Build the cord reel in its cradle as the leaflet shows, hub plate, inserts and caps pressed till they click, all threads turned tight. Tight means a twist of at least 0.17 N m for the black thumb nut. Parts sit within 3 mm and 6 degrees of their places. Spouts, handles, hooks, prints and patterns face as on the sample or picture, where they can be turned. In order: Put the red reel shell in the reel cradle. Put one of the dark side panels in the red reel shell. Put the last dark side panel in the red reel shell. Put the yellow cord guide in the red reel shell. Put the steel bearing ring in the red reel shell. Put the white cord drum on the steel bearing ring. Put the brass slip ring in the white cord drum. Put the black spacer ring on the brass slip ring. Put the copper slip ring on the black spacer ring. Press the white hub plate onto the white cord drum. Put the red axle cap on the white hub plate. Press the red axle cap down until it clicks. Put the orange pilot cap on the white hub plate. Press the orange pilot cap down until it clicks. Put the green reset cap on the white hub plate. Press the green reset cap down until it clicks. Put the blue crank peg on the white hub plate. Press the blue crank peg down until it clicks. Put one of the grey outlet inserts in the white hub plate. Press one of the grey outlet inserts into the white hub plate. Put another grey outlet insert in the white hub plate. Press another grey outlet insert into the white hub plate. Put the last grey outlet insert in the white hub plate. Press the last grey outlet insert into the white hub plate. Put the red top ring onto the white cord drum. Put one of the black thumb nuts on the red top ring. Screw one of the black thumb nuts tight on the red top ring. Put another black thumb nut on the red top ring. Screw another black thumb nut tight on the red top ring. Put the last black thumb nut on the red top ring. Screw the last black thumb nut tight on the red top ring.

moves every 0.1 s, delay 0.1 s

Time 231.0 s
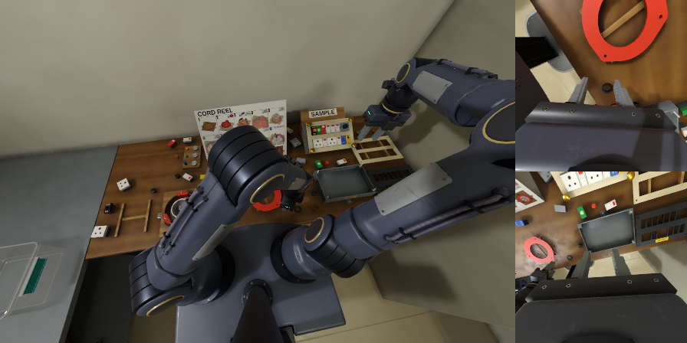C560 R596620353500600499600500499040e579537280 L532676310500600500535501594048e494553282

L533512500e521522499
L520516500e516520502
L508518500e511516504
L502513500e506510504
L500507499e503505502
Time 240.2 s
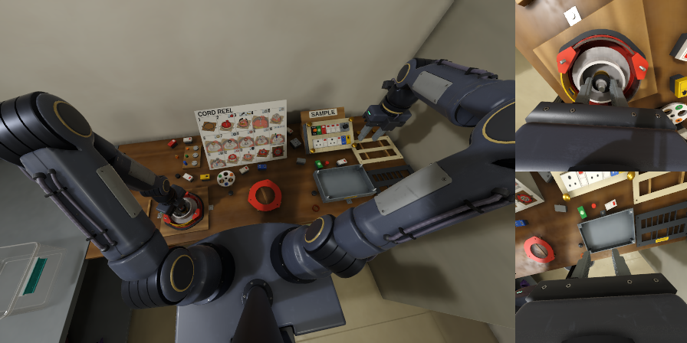C560 R597620352500600499600500499040e580536280 L415685308500600500535500594033e415549295

L500506499
L500505499
L500503499
hold
hold
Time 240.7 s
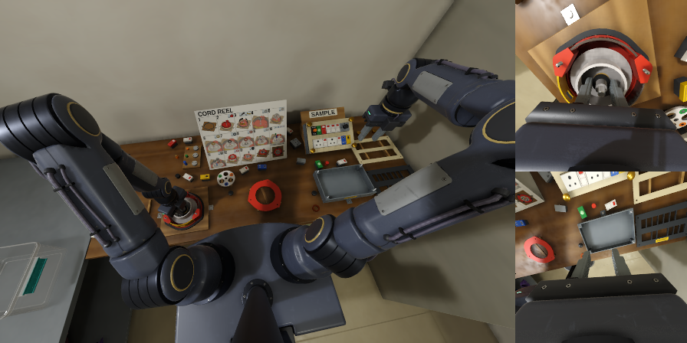C560 R597620352500600499600500499040e580536280 L415688308500600500535500594033e415552298

L500500499500500500510
L500500499500500500508
hold
hold
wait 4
L500494499
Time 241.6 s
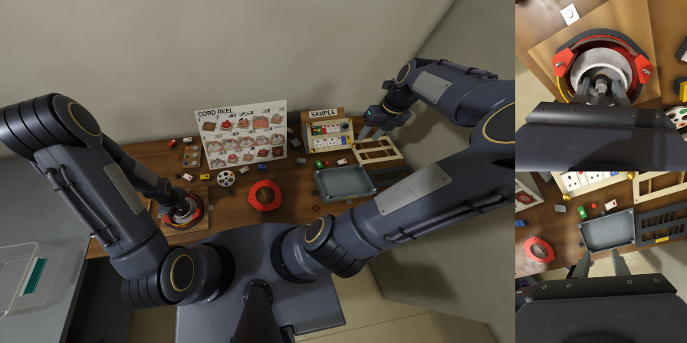C560 R597620352500600499600500499040e580536280 L415688308500600500535500594041e415552298

L500486499
L500474499
L501466499
L509468499
L520477500
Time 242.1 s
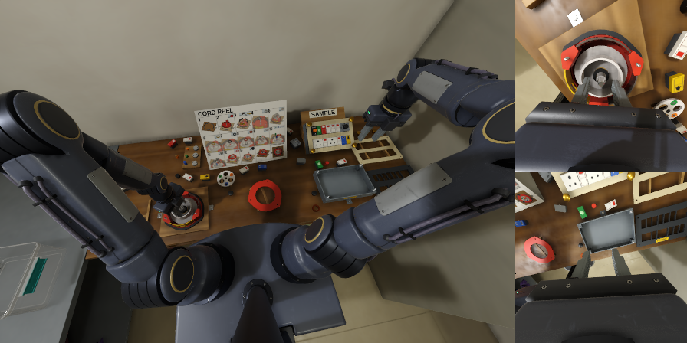C560 R597620352500600499600500499040e580536280 L415678308500600500535500594041e416544288

L534489500
L545497501
L551500500
L553501500
L553502500
